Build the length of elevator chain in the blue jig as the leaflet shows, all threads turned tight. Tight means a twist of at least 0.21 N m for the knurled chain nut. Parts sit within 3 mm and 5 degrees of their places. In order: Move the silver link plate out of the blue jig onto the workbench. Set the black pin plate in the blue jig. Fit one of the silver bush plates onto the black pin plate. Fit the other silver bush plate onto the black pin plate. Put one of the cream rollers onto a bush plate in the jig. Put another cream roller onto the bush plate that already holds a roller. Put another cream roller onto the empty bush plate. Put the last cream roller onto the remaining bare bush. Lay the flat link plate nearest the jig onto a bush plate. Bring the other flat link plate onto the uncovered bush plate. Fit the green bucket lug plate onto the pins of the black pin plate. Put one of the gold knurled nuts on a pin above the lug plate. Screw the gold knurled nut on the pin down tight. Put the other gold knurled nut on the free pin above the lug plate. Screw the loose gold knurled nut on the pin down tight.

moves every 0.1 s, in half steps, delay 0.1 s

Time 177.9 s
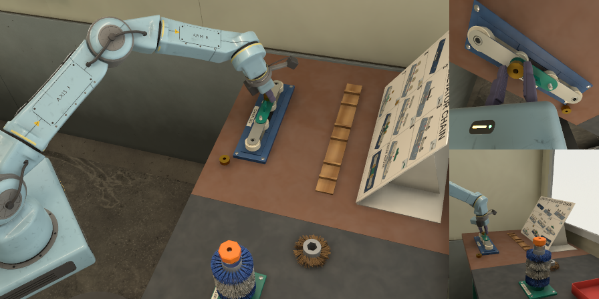C548 R507748511529595513541500409027e417671488

R500500500500500500500
hold
R502494500
R502486498
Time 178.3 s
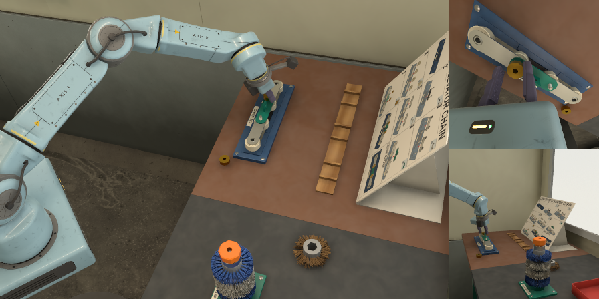C548 R507748511529595513541500409035e417671487

R500480498497494506500
R500480498493490513500
R502484500488484521500
R500490500485482525500
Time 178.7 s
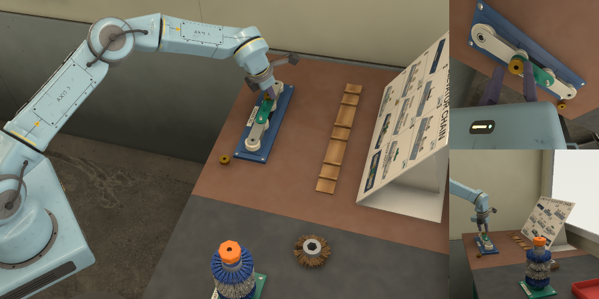C548 R507744511522597511546500411035e421672484

R500496500485482525500
R500500500485482523500
R500502498488484519500
R500502498493488513500
